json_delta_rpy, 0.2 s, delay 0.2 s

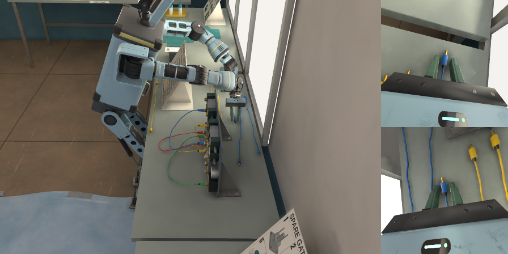R 586 -151 16, -1 -64 -77, -100 2 0, 26. L 585 351 16, 0 65 -76, 100 1 0, 26. Base. Camera 290 -1810 1218, 2 80 -61, 100 -1 1

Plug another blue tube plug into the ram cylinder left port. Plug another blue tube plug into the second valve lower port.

{"right": {"grip": 0.00}, "left": {"grip": 0.00}}
